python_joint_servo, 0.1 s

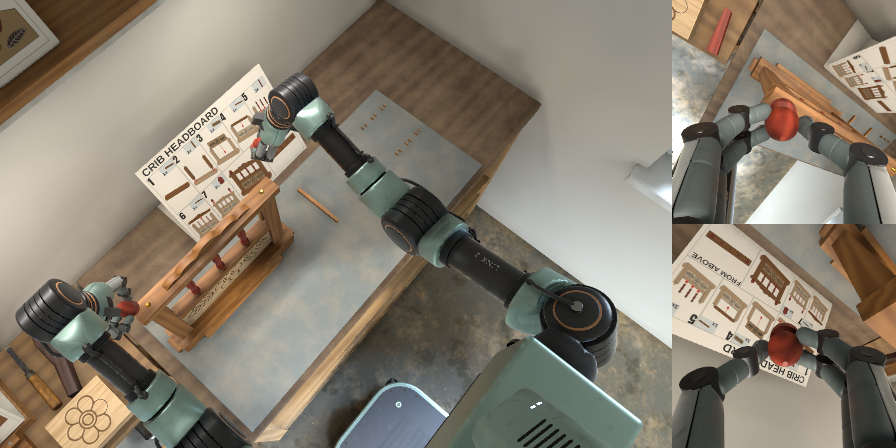R joints 63 5 45 13 -86 -132, 770 -246 360, 36 16 -92, -62 78 -10, 22, tips 0 -21 145, 12 19 146, -12 18 146. L joints 64 1 53 14 -111 127, 698 193 403, 10 -22 -97, 52 -82 24, 22, tips 0 20 145, 12 -19 146, -12 -19 146. Torso joints 922. Base. Camera 249 99 1415, 24 -27 -93, -76 -66 0
right.servo_j([1.092, 0.080, 0.789, 0.225, -1.509, -2.297])
right.gripper.move(0.022)
right.move_thumb(0.000, -0.021, 0.145)
right.move_index(0.012, 0.019, 0.146)
right.move_middle(-0.012, 0.018, 0.146)
left.servo_j([1.114, 0.015, 0.931, 0.244, -1.929, 2.214])
left.gripper.move(0.022)
left.move_thumb(0.000, 0.020, 0.145)
left.move_index(0.012, -0.019, 0.146)
left.move_middle(-0.012, -0.019, 0.146)
torso.move(0.922)
base.move(0.000, 0.000, 0.000)

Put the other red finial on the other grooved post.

right.servo_j([1.178, 0.008, 0.740, 0.110, -1.639, -2.463])
right.gripper.move(0.007)
right.move_thumb(0.000, 0.001, 0.136)
right.move_index(0.012, 0.000, 0.139)
right.move_middle(-0.012, 0.000, 0.138)
left.servo_j([1.187, -0.053, 0.799, 0.110, -1.919, 2.458])
left.gripper.move(0.007)
left.move_thumb(0.000, -0.003, 0.134)
left.move_index(0.012, -0.001, 0.139)
left.move_middle(-0.012, -0.001, 0.139)
